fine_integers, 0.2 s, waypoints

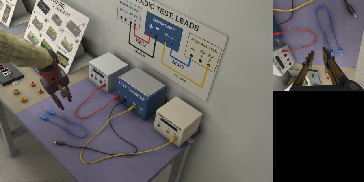R 539 296 75, 28 15 -95, -96 10 -26, 31. Camera 100 -492 918, 56 50 -66, 72 -69 9
53895,29559,7532,-19216,20719,-1085,3128

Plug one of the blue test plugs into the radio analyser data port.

51991,30718,7034,-21306,20098,-734,3129
